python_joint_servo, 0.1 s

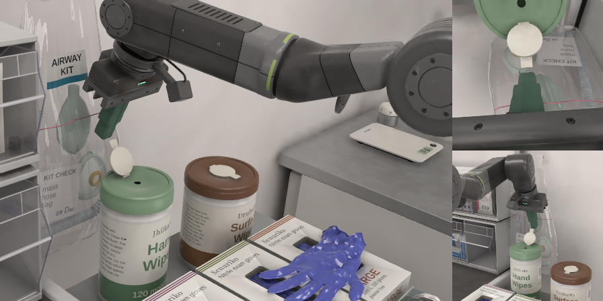R joints -59 54 29 -4 74 9, 527 621 1215, 26 31 -91, -76 64 0, 0. Torso joints 545. Camera -350 565 1584, 90 -13 -41, -10 -99 10
arm.servo_j([-1.026, 0.941, 0.499, -0.062, 1.289, 0.161])
arm.gripper.move(0.000)
torso.move(0.545)

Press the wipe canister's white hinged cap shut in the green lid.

arm.servo_j([-1.026, 0.943, 0.518, -0.063, 1.265, 0.162])
